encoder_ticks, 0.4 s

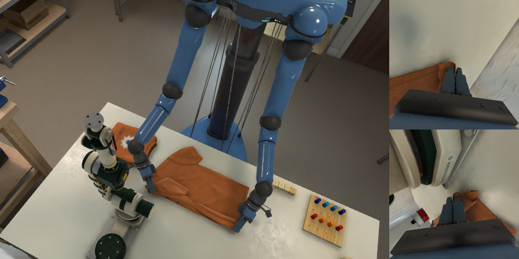R joints 8 25 57 43 -62 -156, 673 -162 815, 45 55 -70, -53 -47 -71, 6. L joints 11 18 66 28 -45 -115, 691 261 814, 70 -20 -69, 71 7 70, 7. Torso joints 701. Base. Camera 1089 83 2103, -53 -12 -84, -36 93 9
2138,2334,2697,2540,1339,271,6,2174,2258,2802,2363,1539,743,7,701,0,0,2048

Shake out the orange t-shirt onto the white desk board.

2131,2313,2750,2519,1342,332,0,2176,2257,2828,2349,1509,763,7,701,0,0,2048
